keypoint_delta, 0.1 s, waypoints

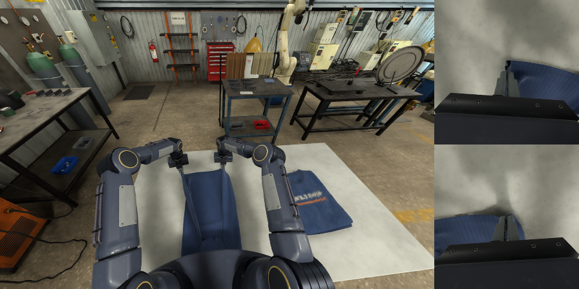R 38 754 593, 0 100 1, 100 0 5, 4. L -224 735 547, 0 100 0, 96 0 27, 3. Base. Camera 1607, 0 68 73, 100 0 0

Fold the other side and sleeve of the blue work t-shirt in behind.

R495501501495500502504500503 L517490510504500501495500499 B501500500
